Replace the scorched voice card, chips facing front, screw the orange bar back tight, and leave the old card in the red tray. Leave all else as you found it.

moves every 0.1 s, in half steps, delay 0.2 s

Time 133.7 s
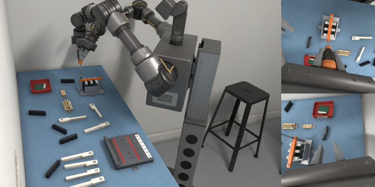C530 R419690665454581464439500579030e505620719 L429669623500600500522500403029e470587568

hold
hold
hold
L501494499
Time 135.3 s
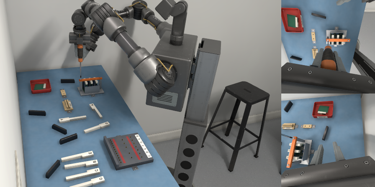C530 R419690665454581464439500579030e505620719 L428667623500600500596500527029e466594570

L500498497499374501500e500500500
L500498497500374500500e499500499
L500500497500372500500e500500497
L500498497500372500500e500498497
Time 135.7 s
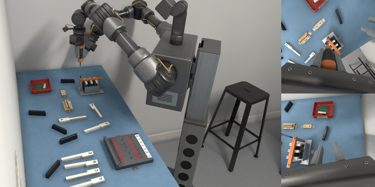C530 R419690665454581464439500579030e505620719 L428667623500600500541500591029e466594570

L501498499500374500500e499498499
L501498499500374500500e500498497
L501500499500372500500e499500499
L501500499500372500500e500500497
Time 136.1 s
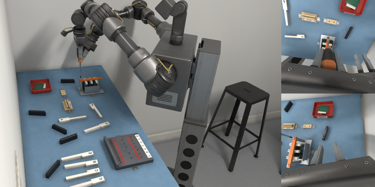C530 R419690665454581464439500579030e505620719 L428667623500600500457500590029e465594570

L501500499500372500500e500498497
L501500499500372500500e499498499
L501500499500380500500
L503510500500420500500
